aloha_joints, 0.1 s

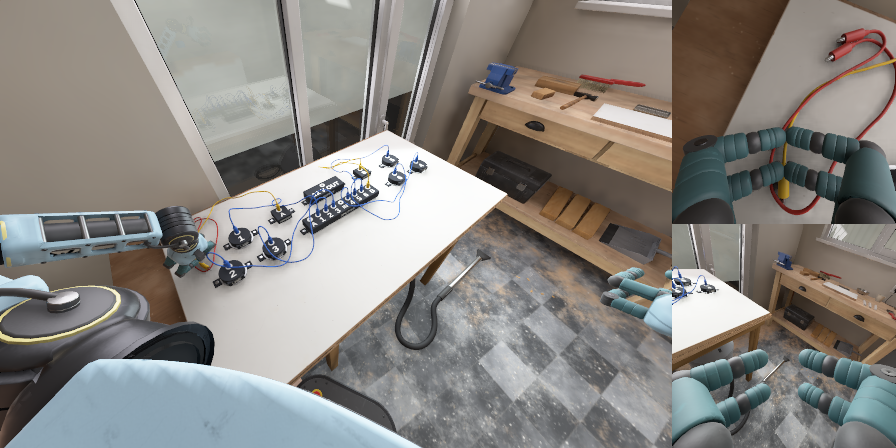R joints -10 19 32 135 39 -64 65, 490 -396 233, 93 0 -36, 11 -96 27, 25, tips 19 -21 109, 19 21 109, -19 21 109, -19 -21 109. L joints 55 106 -92 123 -130 64 28, 277 539 31, 5 42 -91, 99 -11 0, 0, tips 19 8 107, 19 -6 105, -19 -7 106, -19 7 106. Torso joints 694. Base. Head 22 50. Camera 120 27 591, 60 25 -76, 38 -92 0
[0.961, 1.857, -1.611, 2.142, -2.266, 1.113, 0.493, 0.00, 0.019, 0.008, 0.107, 0.019, -0.006, 0.105, -0.019, -0.007, 0.106, -0.019, 0.007, 0.106, -0.171, 0.324, 0.556, 2.355, 0.685, -1.124, 1.126, 0.23, 0.019, -0.021, 0.109, 0.019, 0.021, 0.109, -0.019, 0.021, 0.109, -0.019, -0.021, 0.109, 0.694, 0.000, 0.000, 0.000, 0.392, 0.871]

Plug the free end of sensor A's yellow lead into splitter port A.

[0.950, 1.835, -1.625, 2.125, -2.283, 1.098, 0.512, 0.06, 0.019, 0.011, 0.110, 0.019, -0.011, 0.109, -0.019, -0.012, 0.109, -0.019, 0.012, 0.109, -0.172, 0.324, 0.556, 2.355, 0.686, -1.123, 1.126, 0.23, 0.019, -0.021, 0.109, 0.019, 0.021, 0.109, -0.019, 0.021, 0.109, -0.019, -0.021, 0.109, 0.694, 0.000, 0.000, 0.000, 0.391, 0.872]
